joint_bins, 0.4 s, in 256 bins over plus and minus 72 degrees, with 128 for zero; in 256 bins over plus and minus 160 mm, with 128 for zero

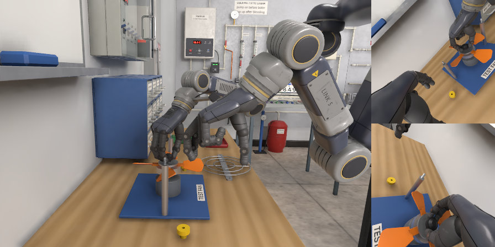R joints 14 48 -55 74 41 -66 -5, 572 6 118, 0 -1 -100, 71 70 0, 20, tips 15 31 123, 24 66 125, 6 65 124, -10 41 57, -22 41 52. L joints -24 26 41 116 3 -105 -32, 461 219 196, 0 -1 -100, -97 26 0, 84, tips 15 3 125, 24 -96 126, 6 -96 125, -10 -40 66, -21 -39 59. Torso joints 537. Base. Camera 521 693 359, 1 -98 -21, -100 -1 2

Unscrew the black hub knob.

116 148 135 85 181 107 31 13 127 125 129 128 129 129 128 129 128 128 128 128 128 128 128 128 128 128 128 128 128 128 223 128 128 128 128 128 128 128 128 128 128 128 128 128 128 128 128 128 128 128
